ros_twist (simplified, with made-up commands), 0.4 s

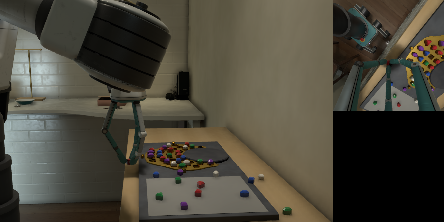R 328 74 37, 0 0 -100, 97 23 0, 11, tips 0 -12 199, 10 6 200, -10 6 200. Base. Camera 468 -741 301, -6 98 -17, 100 6 0

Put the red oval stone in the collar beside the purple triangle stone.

twist: {linear: {x: 0.055, y: 0.032, z: 0.021}, angular: {x: 0.01, y: 0.00, z: 0.71}}
gripper: {position: 0.000}
thumb: {thumb_x: 0.000, thumb_y: 0.000, thumb_z: 0.000}
index: {index_x: 0.000, index_y: 0.000, index_z: 0.000}
middle: {middle_x: 0.000, middle_y: 0.000, middle_z: 0.000}
cmd_vel: {linear: {x: 0.000, y: 0.000}, angular: {z: 0.000}}
